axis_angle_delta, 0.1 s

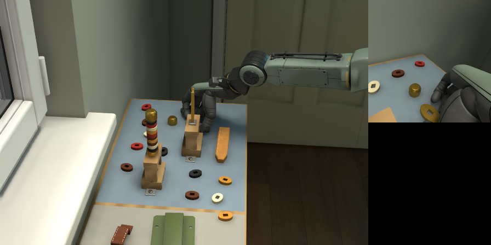R 557 20 0, 23 31 -92, 80 -60 0, 22, tips 22 27 129, 22 85 130, 8 52 89, -13 48 80. Camera 33 1152 813, 37 -76 -54, -90 -43 0

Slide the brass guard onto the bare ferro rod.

position: 0.0 0.0 -0.3; gripper: 2.2; thumb: 0.0 0.0 0.0; index: 0.0 0.0 0.0; middle: 0.0 0.0 0.0; ring: 0.0 0.0 0.0
